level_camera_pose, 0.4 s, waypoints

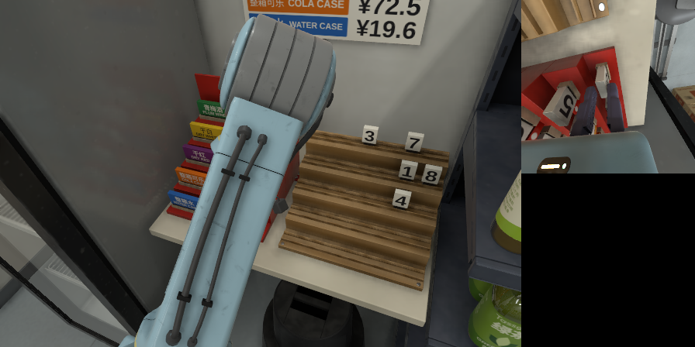R -91 606 506, 0 100 0, -41 0 -91, 17. Base. Camera 678, -7 69 72, 99 11 0
R477651377500600500459500409017 B500500500

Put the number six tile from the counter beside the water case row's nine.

R474632369499600500459500409017
